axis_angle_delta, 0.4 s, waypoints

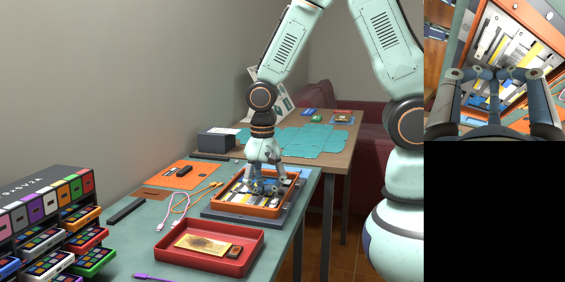R 297 38 37, -1 1 -100, 100 0 -1, 7, tips 0 -12 133, 11 6 133, -10 6 133. Base. Camera 43 994 445, 37 -89 -26, -93 -37 -3

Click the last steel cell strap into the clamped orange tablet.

position: 0.0 0.0 -0.2; rotation: -0.19 -0.98 0.05 0.3; gripper: 0.0; thumb: 0.0 0.4 -0.1; index: -0.4 -0.2 -0.1; middle: 0.4 -0.3 -0.1
base: 0.0 0.0 0.0
